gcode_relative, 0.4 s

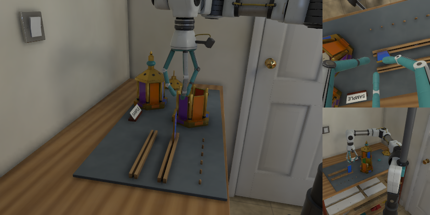R 514 -306 182, -1 0 -100, 99 14 -1, 34, tips 0 -23 199, 20 11 199, -21 12 199. Base. Camera 915 326 441, -42 -82 -38, -89 45 2

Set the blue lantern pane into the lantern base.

G91 G1 X10.1 Y4.4 Z-58.0 A0.0 B0.0 C6.7 S34.1
